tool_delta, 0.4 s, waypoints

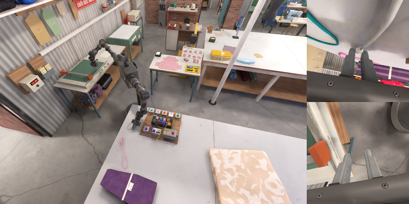R -967 1310 1884, 0 100 -1, 96 0 -28, 27. L -270 1492 850, -41 59 -69, 86 0 -51, 13. Base. Camera 2391, -1 75 66, 100 1 0

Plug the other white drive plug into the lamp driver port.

R500500500 L487500489500500500487 B500500500
